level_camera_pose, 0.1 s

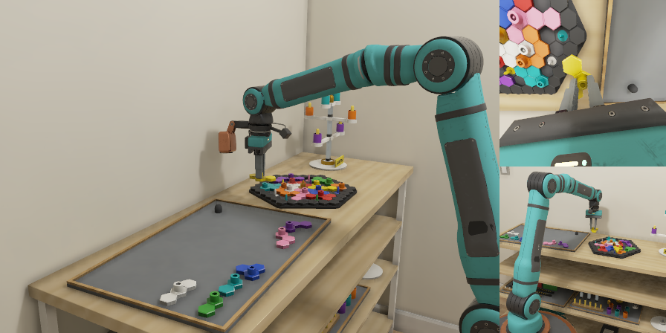R 33 411 1437, 0 100 -1, -27 -1 -96, 17. Camera 511, 0 26 97, 100 0 0
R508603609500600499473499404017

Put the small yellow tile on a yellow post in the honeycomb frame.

R511603615500600500491500400000
